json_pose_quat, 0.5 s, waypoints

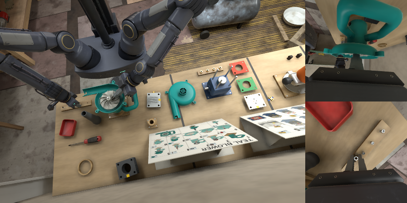R 302 -252 28, 0 0 -100, -75 -67 0, 12. L 363 38 174, 14 -81 -57, 98 18 0, 0. Base. Camera 714 242 888, -36 -3 -93, 19 98 -10
{"right": {"position": [0.302, -0.252, 0.028], "rotation": [0.002, 0.913, -0.409, 0.002], "gripper": 0.012}, "left": {"position": [0.363, 0.038, 0.174], "rotation": [0.354, 0.569, 0.680, -0.297], "gripper": 0.000}, "base": [0.000, 0.000, 0.000]}

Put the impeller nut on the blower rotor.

{"right": {"position": [0.310, -0.224, 0.150], "rotation": [0.003, 0.972, -0.237, 0.004], "gripper": 0.000}}
